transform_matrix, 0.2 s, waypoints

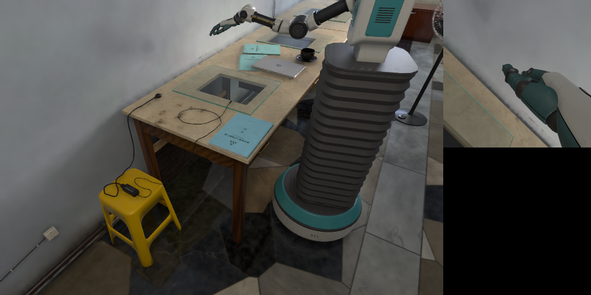R 738 -334 1041, 29 -2 -96, 96 -4 29, 18, tips 68 88 86, 31 117 117, 5 124 124, -19 116 119, -43 98 102. Base. Camera 299 1279 1579, 21 -73 -65, -97 -26 -2
matrix: 0.042 0.956 0.289 0.738 0.999 -0.038 -0.018 -0.334 -0.007 0.290 -0.957 1.041; gripper: 0.018; thumb: 0.068 0.088 0.086; index: 0.031 0.117 0.117; middle: 0.005 0.124 0.124; ring: -0.019 0.116 0.119; little: -0.043 0.098 0.102
base: 0.000 0.000 0.000

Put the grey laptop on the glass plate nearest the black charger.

matrix: 0.043 0.955 0.294 0.732 0.999 -0.041 -0.013 -0.339 0.000 0.295 -0.956 1.043; gripper: 0.017; ring: -0.019 0.116 0.118
base: -0.068 -0.035 -0.179
